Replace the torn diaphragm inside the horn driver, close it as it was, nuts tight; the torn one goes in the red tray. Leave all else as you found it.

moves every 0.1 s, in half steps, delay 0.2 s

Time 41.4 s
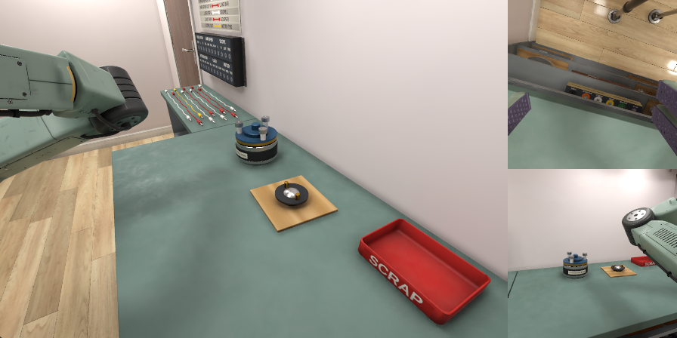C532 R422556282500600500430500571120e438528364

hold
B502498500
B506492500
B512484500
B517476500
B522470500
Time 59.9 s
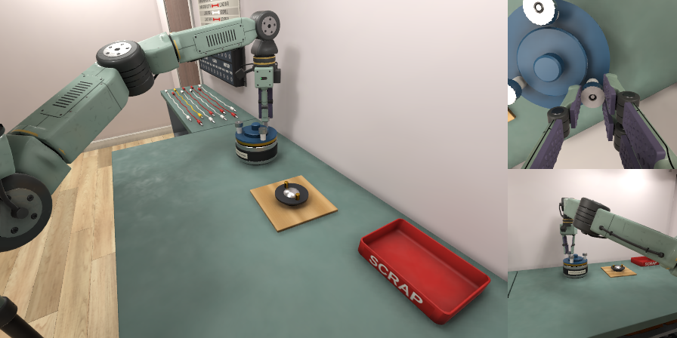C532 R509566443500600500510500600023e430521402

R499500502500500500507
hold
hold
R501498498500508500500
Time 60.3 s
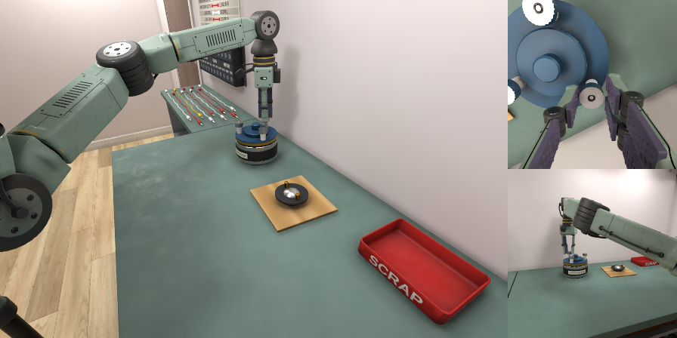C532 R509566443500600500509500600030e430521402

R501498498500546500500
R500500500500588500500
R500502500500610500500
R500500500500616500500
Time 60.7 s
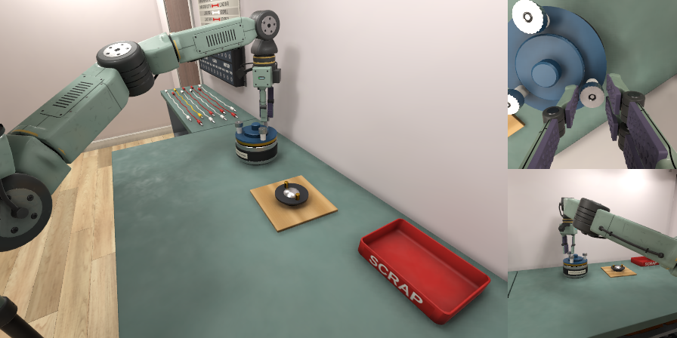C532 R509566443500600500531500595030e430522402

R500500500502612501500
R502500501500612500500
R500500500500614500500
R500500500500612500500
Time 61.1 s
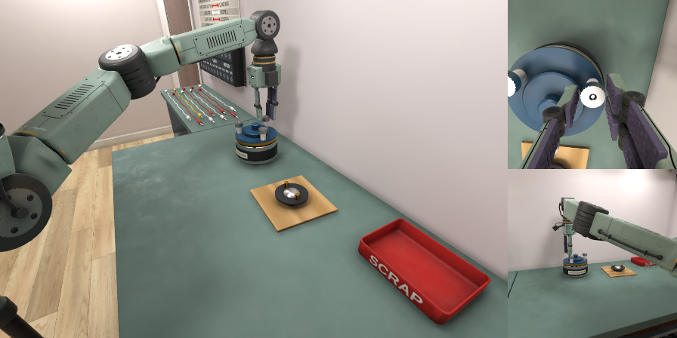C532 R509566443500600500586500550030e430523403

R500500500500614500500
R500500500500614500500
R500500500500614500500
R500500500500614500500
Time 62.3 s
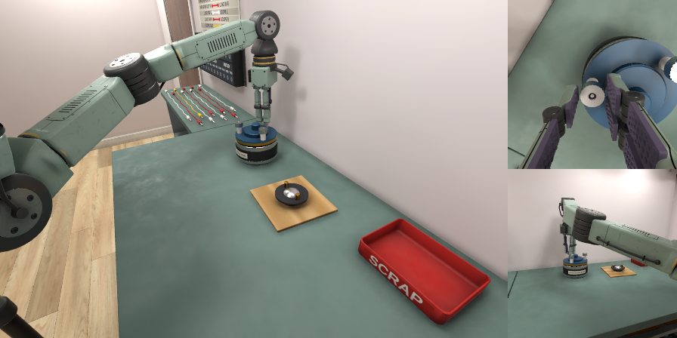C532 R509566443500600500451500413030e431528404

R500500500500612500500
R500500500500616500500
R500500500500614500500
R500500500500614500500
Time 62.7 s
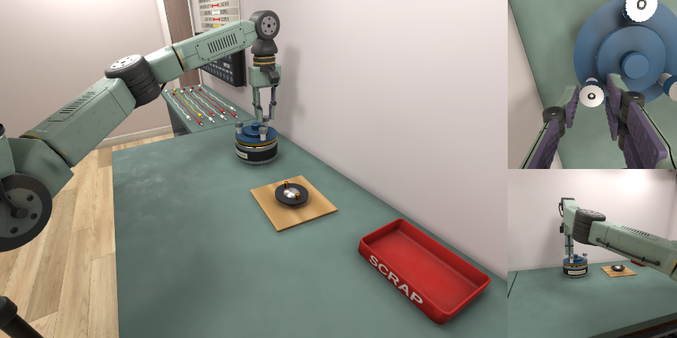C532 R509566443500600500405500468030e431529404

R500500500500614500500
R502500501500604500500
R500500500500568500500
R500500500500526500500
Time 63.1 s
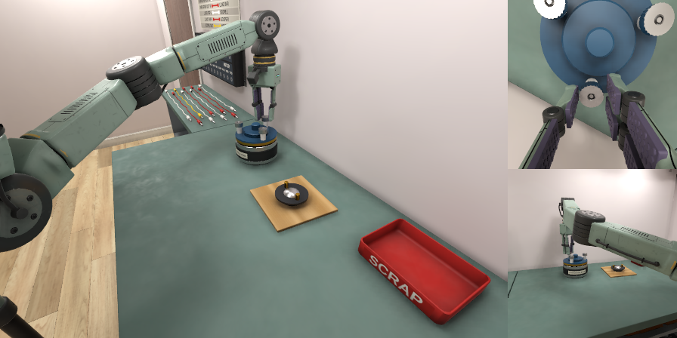C532 R509566443500600499418500557030e431529404

R500500500
R500500500500500500488
hold
hold
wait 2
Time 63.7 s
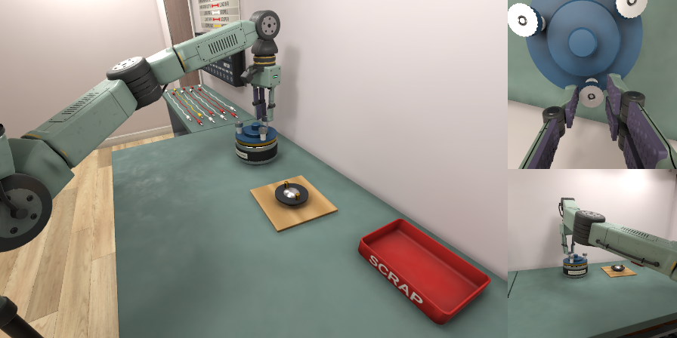C532 R509566443500600499431500572030e431530404

hold
R499500502
hold
R499500502502492501500
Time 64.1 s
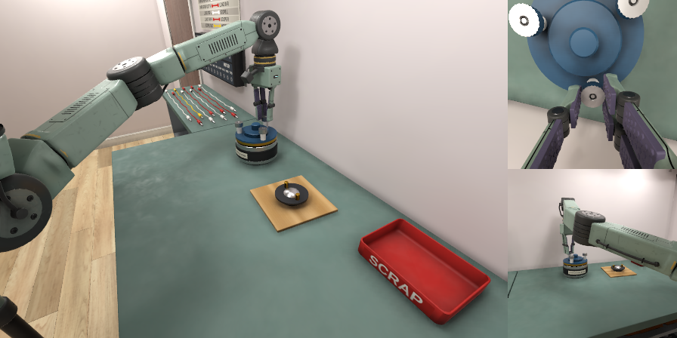C532 R509566443500600499431500573023e432530404

R499500502502454501500
R499500502500412500500
R499500502500390500500
R499500502500384500500
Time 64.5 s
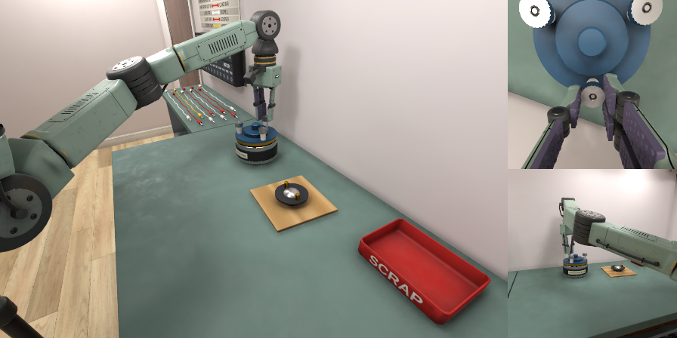C532 R509566443500600500417500556023e431529404

R499500502500386500500
R499500502500388500500
R499500502500388500500
R497500501500386500500
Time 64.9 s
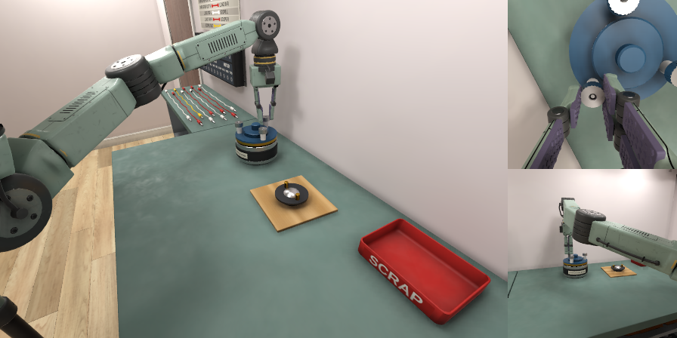C532 R509566443500600500403500475023e431529404

R497500501500388500500
R497500501499386502500e500504500
R497500501499386502500
R497500501499388502500
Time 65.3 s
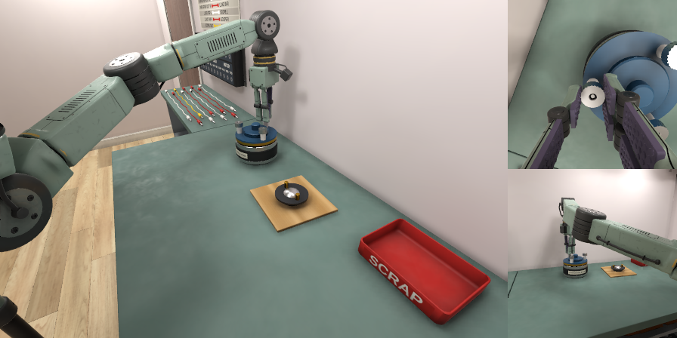C532 R509566443501600500453500412023e431527404

R498500499500386500500
R498500499500386500500
R500500500499388502500
R500502500499388502500
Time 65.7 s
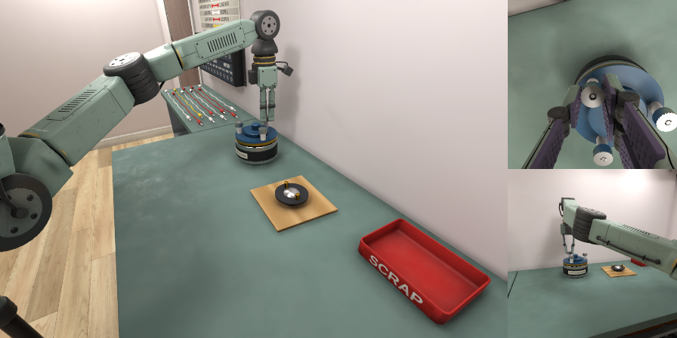C532 R509566443500600500524500403023e431527404

R500502500500386500500
R500502500500386500500
R500502500500388500500
R500502500500386500500
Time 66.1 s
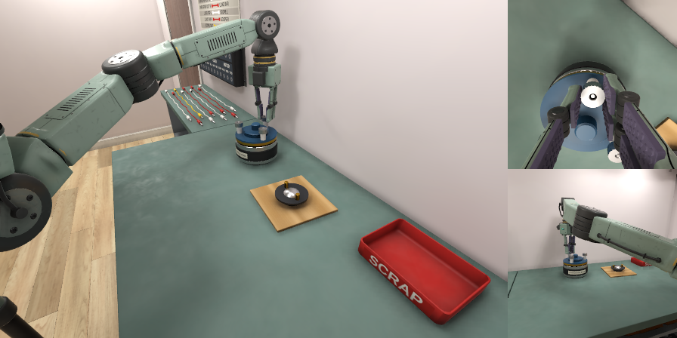C532 R509566443500600500592500462023e431526404

R500502500500386500500
R500502500500388500500
R500502500500384500500
R499502502500384500500
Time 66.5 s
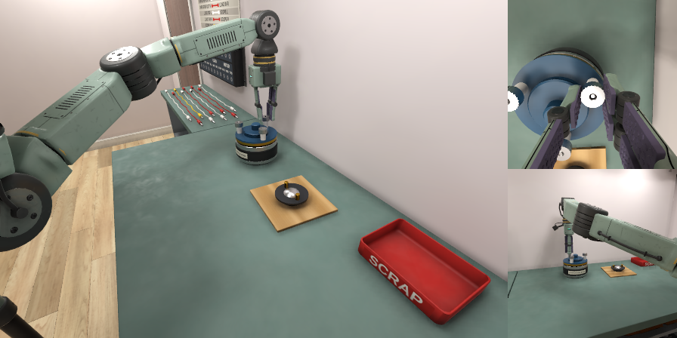C532 R509566443500600500591500542023e430524403

R499502502500384500500
R499502502500394500500
R501502503500434500500
R501502503499474502500
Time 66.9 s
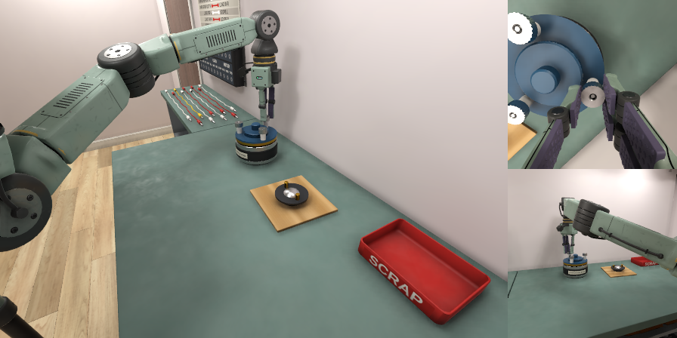C532 R509566443500600500538500592023e430522402

hold
R499502502500500500500
hold
hold
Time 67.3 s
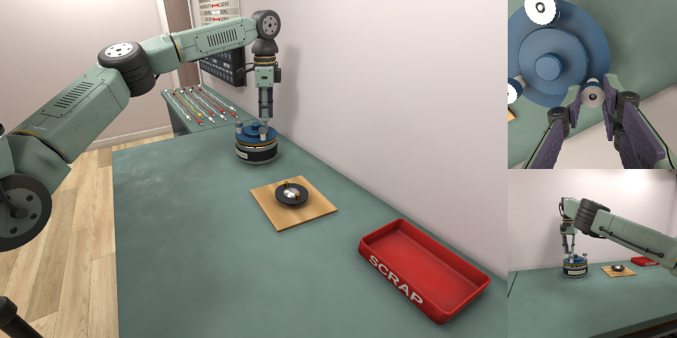C532 R509566443500600499509501600023e431522402

R500500500500500500500
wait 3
R500500500500500500510
R499500502500500500507
hold
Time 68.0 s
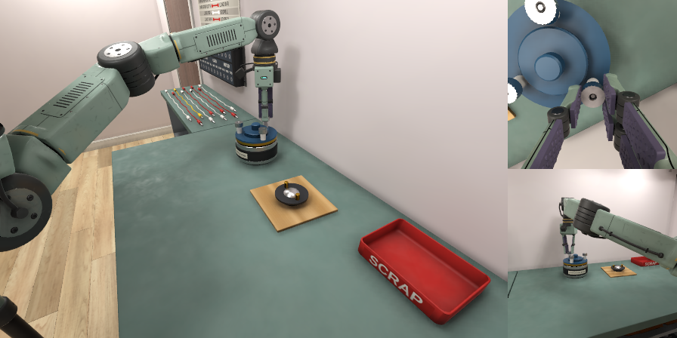C532 R509566443500600500509500600023e430522402

hold
R500500500500504500500
R500500500500538500500
R500500500500582500500
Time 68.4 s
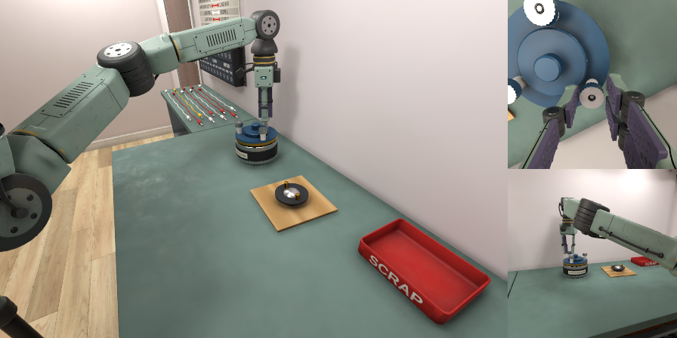C532 R509566443500600500509500600030e430522402

R500500500500608500500
R500500500500612500500
R500500500500612500500
R500500500500614500500
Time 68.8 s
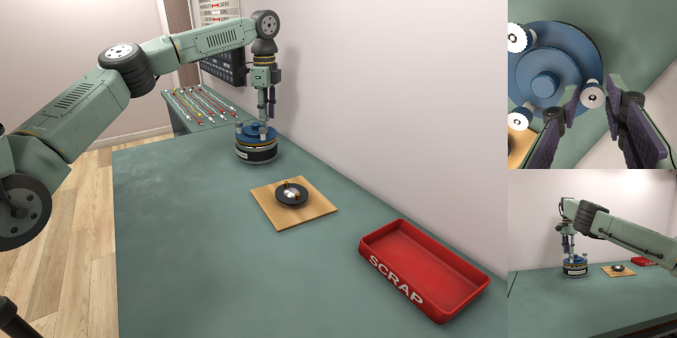C532 R509566443500600500556500583030e430523403

R500500500501614498500
R500500500501614498500
R500500500500612500500
R500500500500614500500
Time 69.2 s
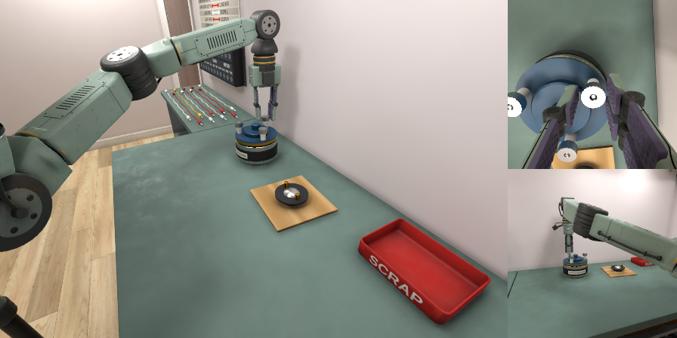C532 R509566443500600500599500514030e430524403

R500500500500614500500
R499500502502612501500
R500500500500614500500
R501500498500616500500
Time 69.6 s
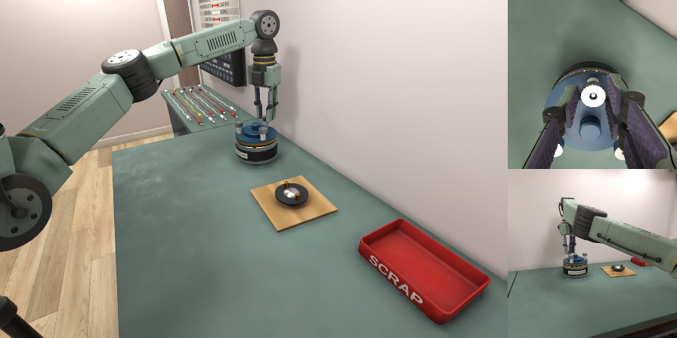C532 R509566443500600500584500445030e430526404

R500500500500614500500
R500502500500612500500
R502502501500614500500
R500500500500612500500
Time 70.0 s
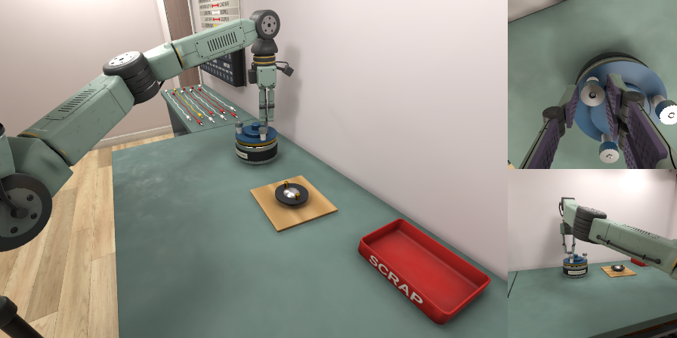C532 R509566443500600500506500400030e431527404

R500498500500614500500
R500500500500616500500
R500500500500612500500
R500500500500612500500
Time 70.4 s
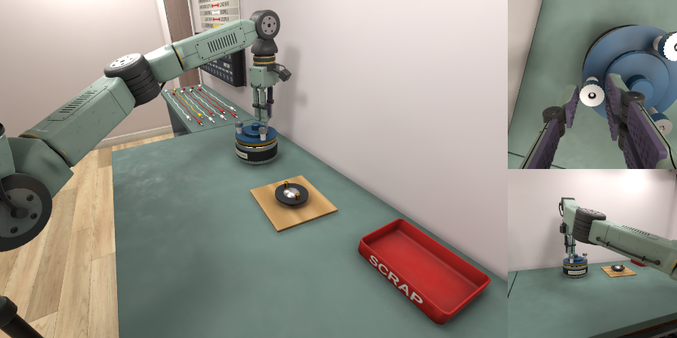C532 R509566443500600500429500430030e431528404

R500500500500614500500
R500500500500614500500
R500500500500614500500
R500500500500610500500
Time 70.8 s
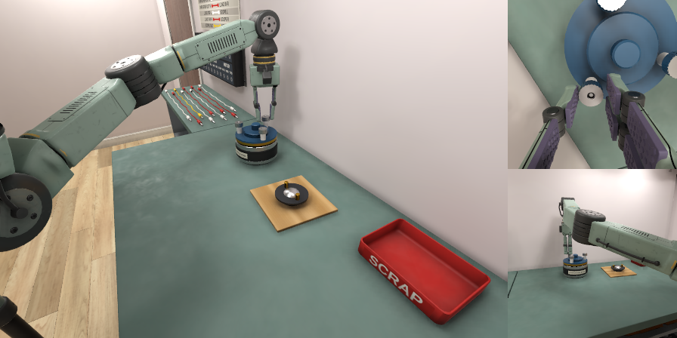C532 R509566443500600500400500505030e431529404

R500500500500578500500
R500500500500532500500
hold
R500500500500500500488
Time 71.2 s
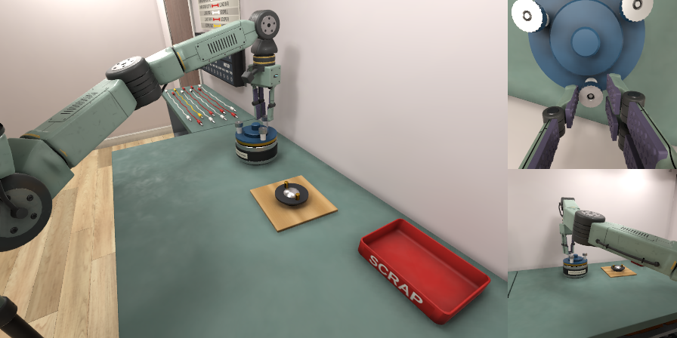C532 R509566443500600500429500570030e431530404

hold
hold
R499500502
R499500502500496500500
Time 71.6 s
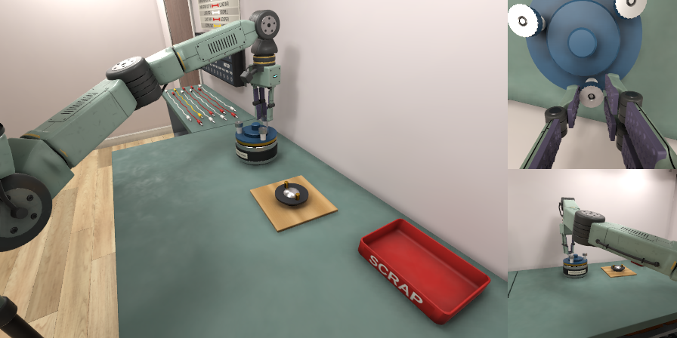C532 R509566443500600500431500573027e431530404

R499500502500462500500
R498500503500418500500
R498500503500392500500
R498500503500384500500
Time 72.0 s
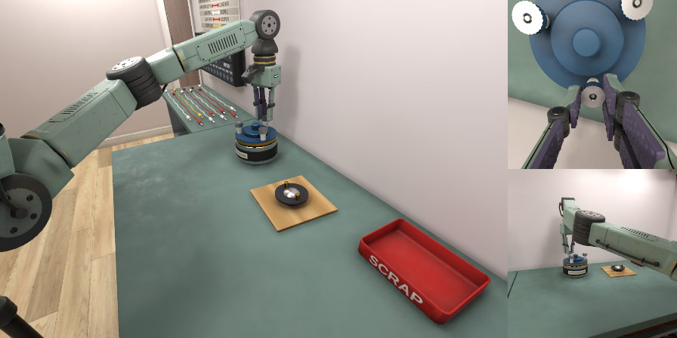C532 R509566443500600500424501565023e431530404

R496500502500386500500
R496500502500384500500
R496500502499384502500
R496500502499386502500
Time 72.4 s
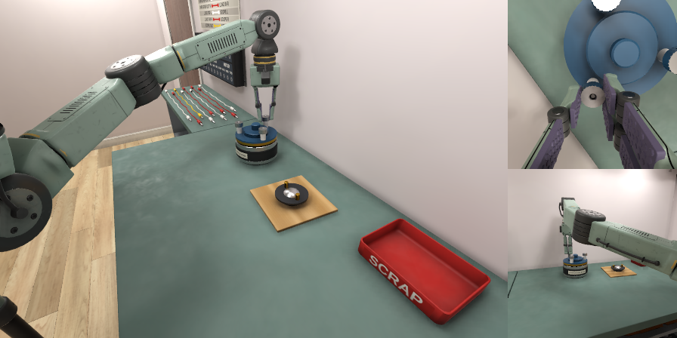C532 R509566443501600500400501501023e431529404

R497500501501386503500
R497500501501384503500
R497500501500384500500
R497500501500382500500e497500501
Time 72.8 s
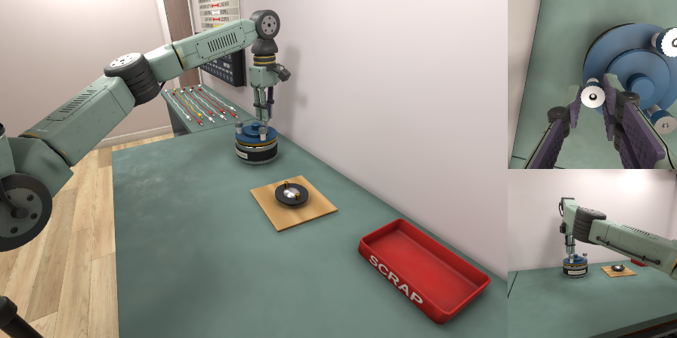C532 R509566443501600500432500427023e431527404

R497500501500386500500
R497502501499386502500
R497502501499384502500
R497502501500384500500
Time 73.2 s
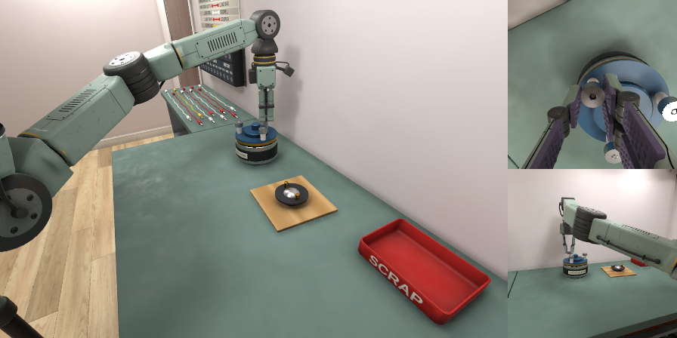C532 R509566443500600500509500400023e431527404

R498502499500384500500
R498502499500384500500
R500502500499386502500
R499502502499388502500
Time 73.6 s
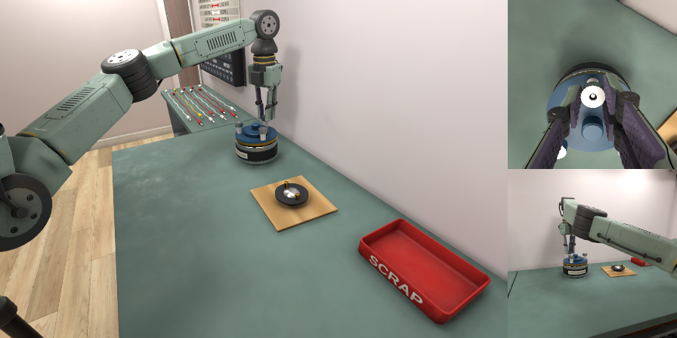C532 R509566443501600500586500449023e430525403

R499502502500388500500
R499502502500384500500
R499502502500386500500
R499502502502386501500
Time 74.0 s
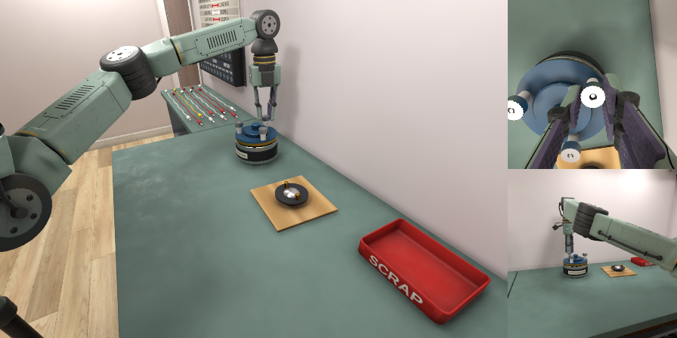C532 R509566443500600500595500530023e430524403

R499502502500386500500
R499502502500388500500
R499502502499424502500
R499502502499466502500
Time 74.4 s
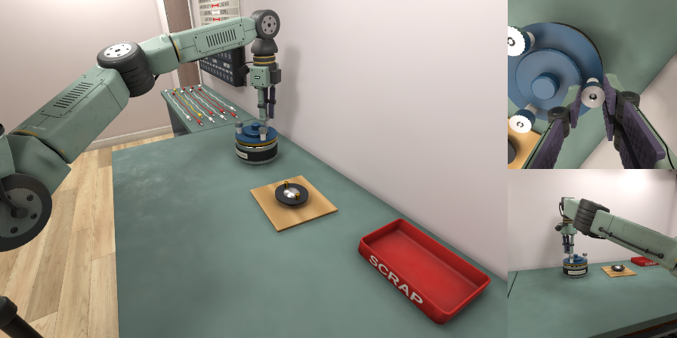C532 R509566443501600500542500591023e430522402

hold
hold
R499502502502502501510
R499500502502502501507
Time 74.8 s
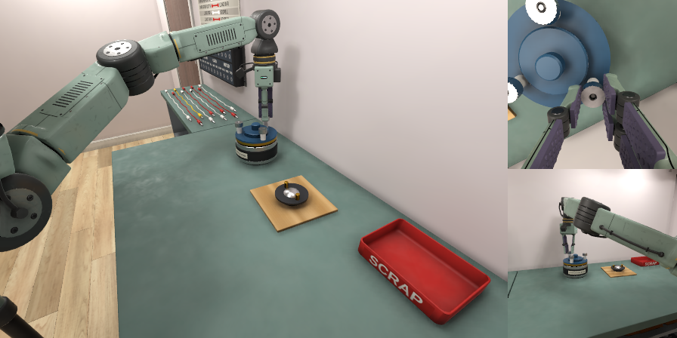C532 R509566443500600499509501600023e430521402

hold
hold
R500500500500502500500
R500500500500536500500
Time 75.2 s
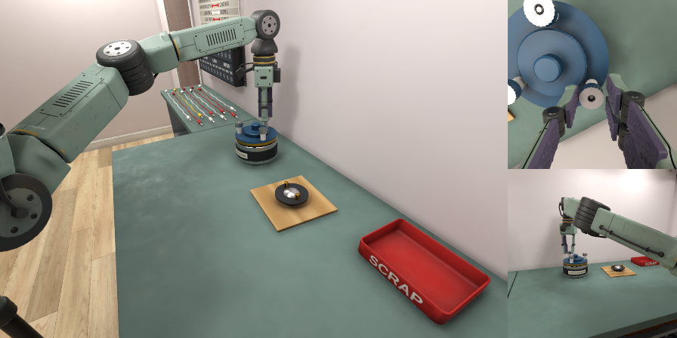C532 R509566443500600500509500600030e430521402

R500500500500580500500
R500500500500606500500
R500500500500612500500
R500500500500614500500
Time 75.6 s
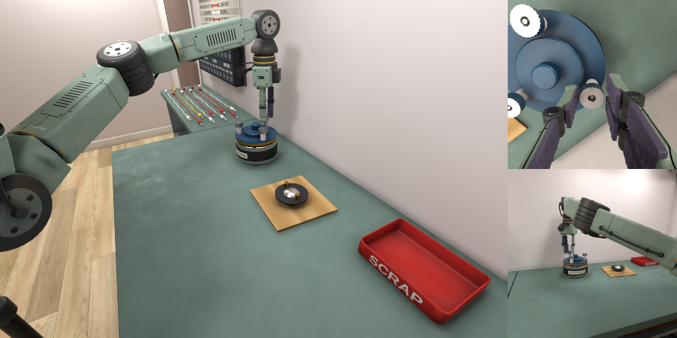C532 R509566443500600500536500593030e430522402

R500500500500614500500
R500500500500610500500
R500500500500612500500
R500500500500612500500
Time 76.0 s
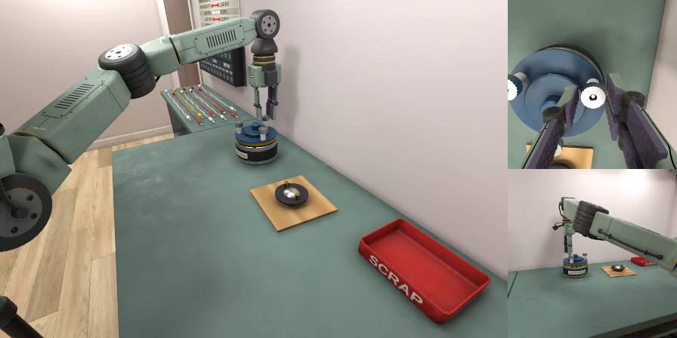C532 R509566443500600500593500537030e430523403

R500500500500612500500
R500500500500610500500
R502500501500612500500
R500500500500612500500
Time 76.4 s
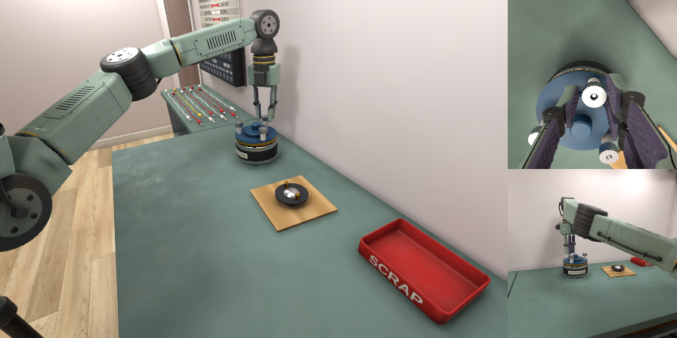C532 R509566443500600500594500466030e430525403

R500500500500612500500
R500500500500610500500
R501500498500610500500
R500500500500612500500
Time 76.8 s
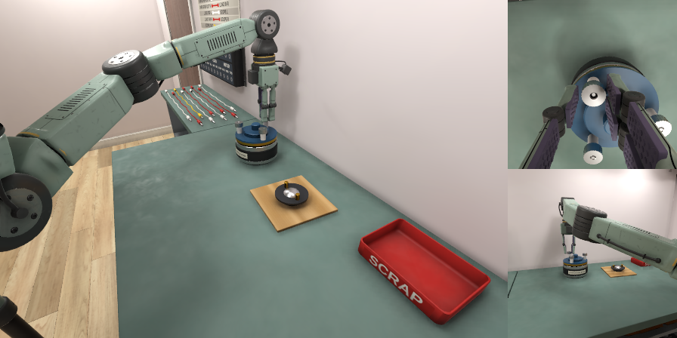C532 R509566443500600500539500408030e431526404

R500500500500610500500
R500500500500610500500
R501500498500612500500
R500500500500614500500
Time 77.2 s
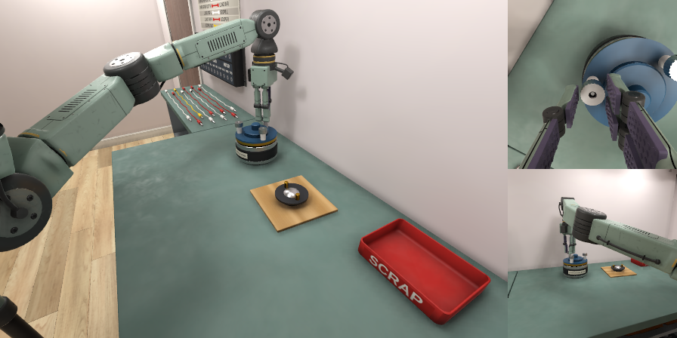C532 R509566443500600500451500413030e431527404

R500500500500612500500
R500500500500612500500
R500500500500610500500
R500500500500574500500
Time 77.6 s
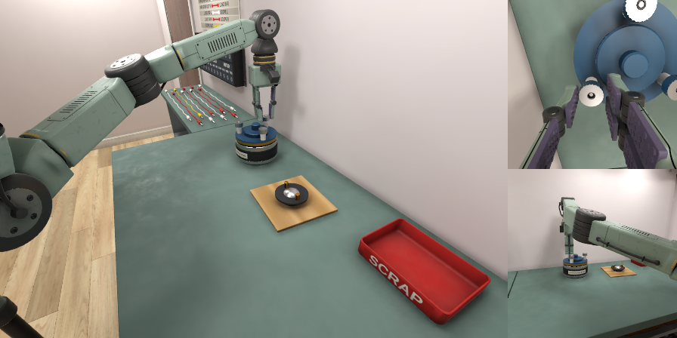C532 R509566443500600500403500476030e431528404

R500500500500530500500
hold
R500502500500500500488
hold
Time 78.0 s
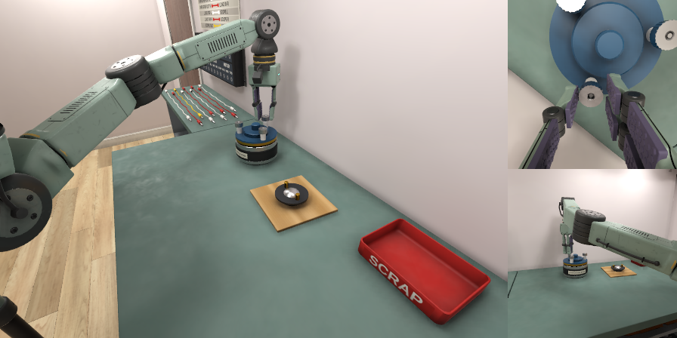C532 R509566443500600500405500530030e431529404

hold
R499500502
R499500502500496500500
R499500502500462500500
